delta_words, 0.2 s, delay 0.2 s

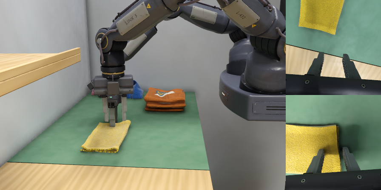R -122 394 1113, -1 99 -14, 7 14 99, 40. L -87 281 842, 0 100 0, 100 0 5, 40. Base. Camera 1192, 0 25 97, 100 2 0

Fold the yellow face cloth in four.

R left 2 down 2 near 1 ccw 1 L right 0 B500500500
